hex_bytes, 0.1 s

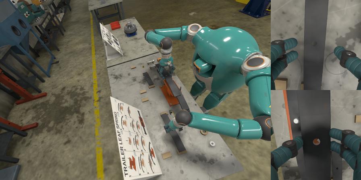R 120 653 644, 1 99 -17, -97 -3 -25, 38, tips 0 -27 145, 12 28 146, -12 28 146. L 112 788 304, -9 98 19, 95 3 30, 58, tips 0 38 146, 12 -37 146, -12 -37 147. Base. Camera 864, -13 77 63, 99 17 0

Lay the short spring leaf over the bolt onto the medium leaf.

8577A382280B7F5803D188008008008008008008008008007FC8028018008008008A1800800800800800800800800800800800800
